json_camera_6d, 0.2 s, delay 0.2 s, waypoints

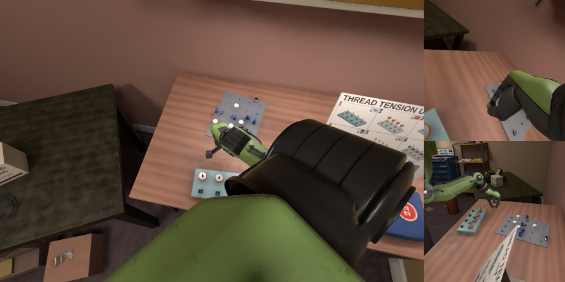R 23 10 767, 0 47 88, -31 -84 45, 4, tips 15 34 124, 16 61 125, 7 45 63, -10 43 55. Base. Head -40 62. Camera 785, 0 -47 -88
{"arm": {"position": [0.023, 0.010, 0.767], "rotation": [-0.952, 0.272, -0.140, -0.306, -0.840, 0.447], "gripper": 0.004, "thumb": [0.015, 0.034, 0.124], "index": [0.016, 0.061, 0.125], "middle": [0.007, 0.045, 0.063], "ring": [-0.010, 0.043, 0.055]}, "base": [0.000, 0.000, 0.000], "head": [-0.698, 1.082]}

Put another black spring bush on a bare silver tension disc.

{"arm": {"position": [0.013, 0.026, 0.756], "rotation": [-0.952, 0.272, -0.143, -0.308, -0.839, 0.449], "gripper": 0.000, "thumb": [0.016, 0.044, 0.121], "index": [0.018, 0.051, 0.122], "middle": [0.007, 0.045, 0.063], "ring": [-0.010, 0.043, 0.055]}, "base": [0.000, 0.000, 0.000], "head": [-0.683, 1.082]}
